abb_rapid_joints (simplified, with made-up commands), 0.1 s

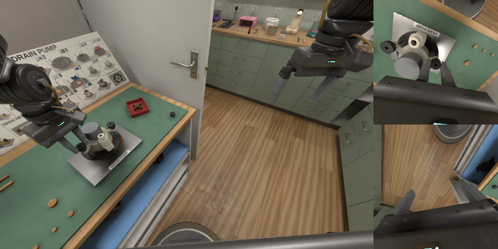R joints -29 140 53 117 -77 42 157, 425 -318 1125, 0 0 -100, 0 100 0, 110. L joints 133 47 -118 136 -73 23 -123, 387 307 1002, 0 0 -100, -89 46 0, 25. Torso joints 665. Camera 129 -5 1360, 67 -4 -74, -6 -100 0
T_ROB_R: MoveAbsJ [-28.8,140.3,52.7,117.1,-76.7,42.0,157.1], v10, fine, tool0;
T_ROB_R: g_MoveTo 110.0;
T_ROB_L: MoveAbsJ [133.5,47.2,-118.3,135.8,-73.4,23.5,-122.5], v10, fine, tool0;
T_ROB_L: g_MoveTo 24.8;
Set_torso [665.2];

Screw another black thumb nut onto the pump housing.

T_ROB_R: MoveAbsJ [-28.9,140.3,52.7,117.2,-76.6,41.9,157.1], v10, fine, tool0;
T_ROB_L: MoveAbsJ [132.9,47.4,-117.5,135.8,-74.0,23.3,-152.0], v40, fine, tool0;
T_ROB_L: g_MoveTo 18.7;
